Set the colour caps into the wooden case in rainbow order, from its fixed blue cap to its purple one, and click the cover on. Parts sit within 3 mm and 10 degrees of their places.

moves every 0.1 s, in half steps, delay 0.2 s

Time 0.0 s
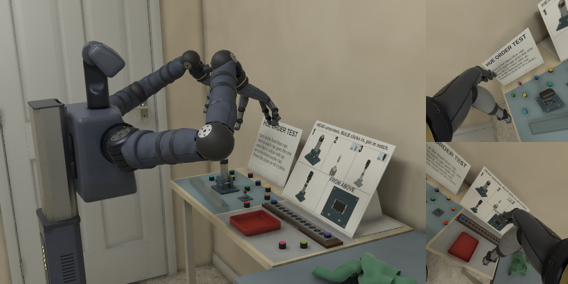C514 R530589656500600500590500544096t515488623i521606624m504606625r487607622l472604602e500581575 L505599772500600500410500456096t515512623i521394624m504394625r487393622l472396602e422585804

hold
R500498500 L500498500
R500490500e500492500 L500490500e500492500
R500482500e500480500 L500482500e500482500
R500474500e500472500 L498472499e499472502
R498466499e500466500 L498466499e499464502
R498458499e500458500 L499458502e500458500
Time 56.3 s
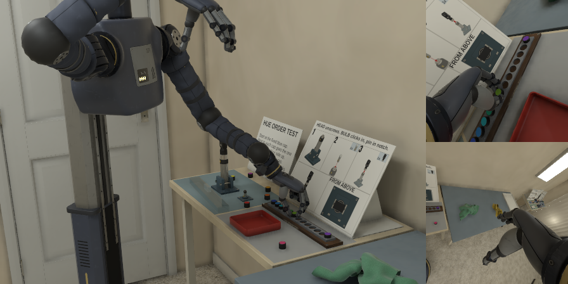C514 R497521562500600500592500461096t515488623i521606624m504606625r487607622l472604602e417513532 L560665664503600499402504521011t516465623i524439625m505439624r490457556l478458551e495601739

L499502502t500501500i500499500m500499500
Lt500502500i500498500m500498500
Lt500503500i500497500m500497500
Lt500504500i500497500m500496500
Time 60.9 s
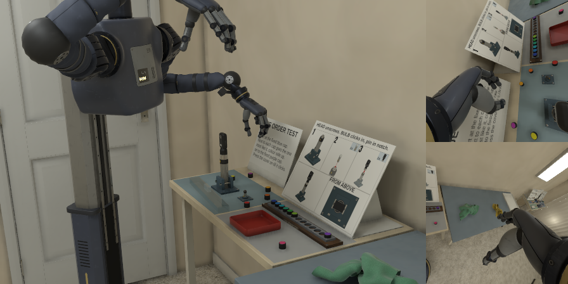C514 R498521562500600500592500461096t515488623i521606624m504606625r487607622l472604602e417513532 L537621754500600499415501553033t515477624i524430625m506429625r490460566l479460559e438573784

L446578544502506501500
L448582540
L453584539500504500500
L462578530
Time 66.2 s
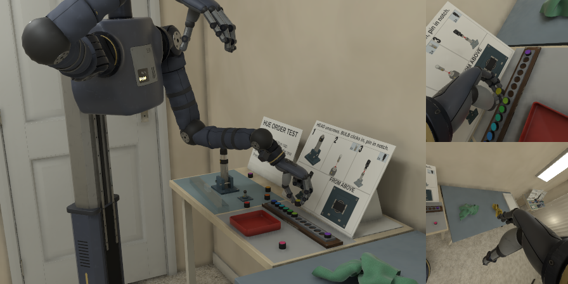C514 R498521562500600500592500461096t515488623i521606624m504606625r487607622l472604602e417513532 L562655660503600499403504522012t515464623i524436625m506438624r490457556l478458550e481610724

L498514504498500499500t503481492i498514495m500509496e503496506
L499504502t502486495i498511496m500506497e501498503
hold
hold
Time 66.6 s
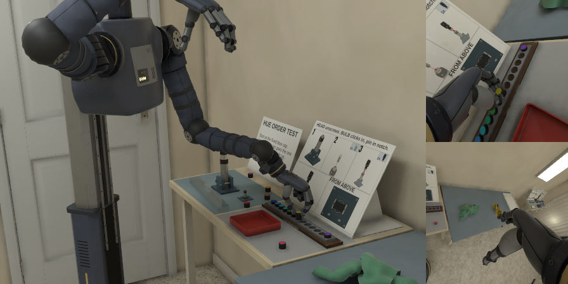C514 R498521562500600500592500462096t515488623i521606624m504606625r487607622l472604602e417513532 L562662658503600499402504521012t515464623i524436625m506438624r490457556l478458550e483609725

hold
hold
hold
hold
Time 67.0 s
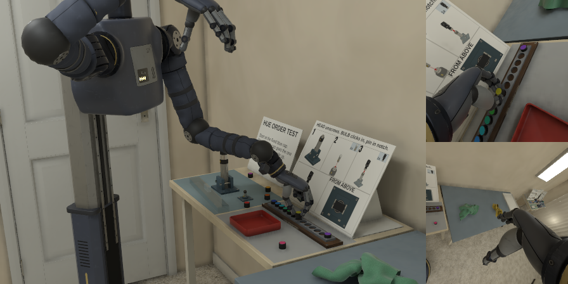C514 R498521562500600500592500461096t515488623i521606624m504606625r487607622l472604602e417513532 L562662658504600499402504521012t515465623i524437625m506439624r490457556l478458550e483609725

L500500500
L502502501
L502506501
L502508501
L500510500
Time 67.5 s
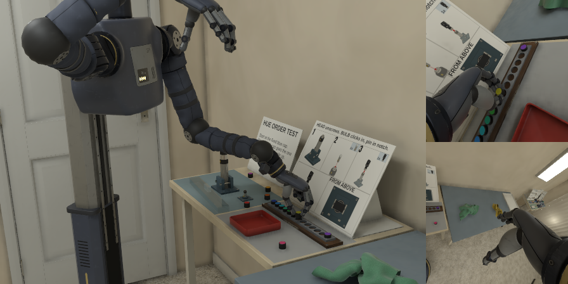C514 R498521562500600500592500461096t515488623i521606624m504606625r487607622l472604602e417513532 L562662658504600499402504521012t515465623i524437625m506439624r490457556l478458550e483609725

L500510500
L500510500
Li498510497m500505498
L500502500
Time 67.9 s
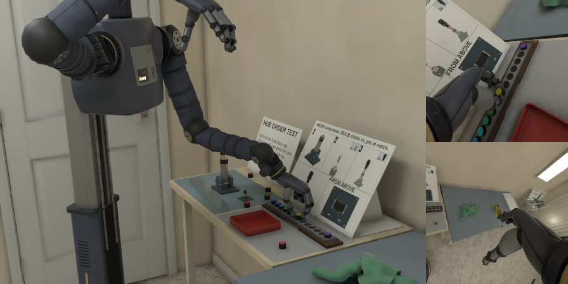C514 R498521562500600500592500461096t515488623i521606624m504606625r487607622l472604602e417513532 L562664658504600499402504521012t515465623i524437625m506439623r490457556l478458550e483609725

hold
Lt502483494i498511497m500506498
Lt502486495i499509497m500505498
Lt501495499i500503499m500502499
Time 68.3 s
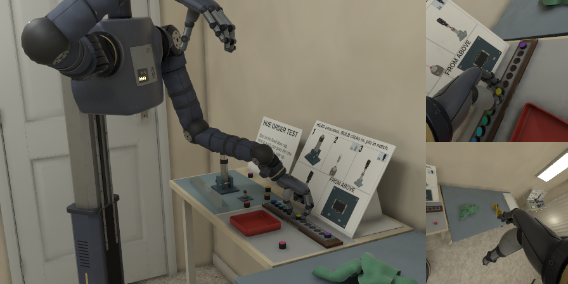C514 R497521562500600500592500461096t515488623i521606624m504606625r487607622l472604602e417513532 L562665658504600499402504521012t515465623i523436625m505439624r490457556l478458550e483609724

Lt500501500i500499500m500499500
Lt500502500i500498500m500498500
Lt500504500i499497500m500497500
Lt500505500i500496500m500496500
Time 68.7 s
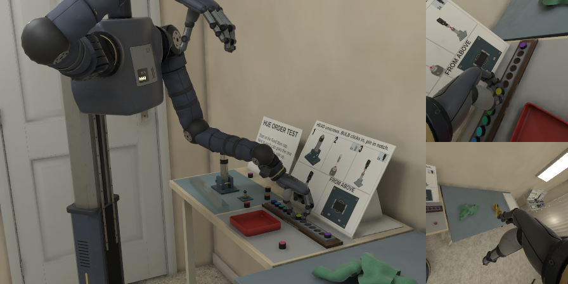C514 R497521562500600500592500461096t515488623i521606624m504606625r487607622l472604602e417513532 L562665658504600499402504521014t515465623i524435625m505437624r490457556l478458550e483609724

Lt500510501i500495500m500494500r500502504l500502504
Lt500512502i500497500m501496501l500501503
Lt500512502i500499500r500502507l501502505
Lt500510502m501499501r500500504l501501502
